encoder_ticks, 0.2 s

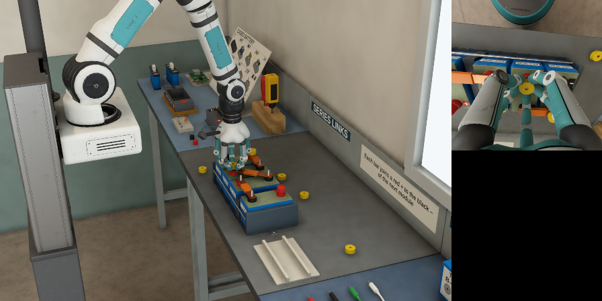R joints -10 37 124 1 20 -32, 468 73 969, -1 0 -100, 75 66 0, 21, tips 0 -19 146, 17 -7 146, 11 15 146, -12 15 146, -18 -5 146. Torso joints 862. Base. Camera -42 -1555 1858, 26 86 -44, 95 -30 -3
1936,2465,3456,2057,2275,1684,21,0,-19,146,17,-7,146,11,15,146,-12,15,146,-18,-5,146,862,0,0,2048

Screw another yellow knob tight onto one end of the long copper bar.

1938,2464,3456,2061,2274,1983,6,0,-8,140,0,1,136,-1,0,136,-1,1,137,-1,-2,137,862,0,0,2048
